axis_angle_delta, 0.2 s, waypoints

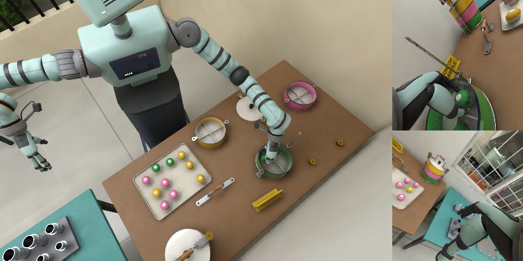R 367 -389 334, 0 0 -100, 100 0 0, 81, tips 13 -10 103, 18 89 104, 3 90 105. L 602 387 61, 0 0 -100, -90 43 0, 18, tips 13 -18 104, 13 -60 106, 6 -37 56. Base. Camera 794 34 1020, -41 11 -90, 36 93 -6

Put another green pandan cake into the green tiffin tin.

right rotation: 0.96 0.29 -0.03 0.1
left position: 0.0 -0.1 -0.7; gripper: 0.3; thumb: 0.0 -0.6 -0.1; index: 0.1 0.6 -0.1; middle: 0.0 0.0 0.0
base: 0.0 0.0 0.0
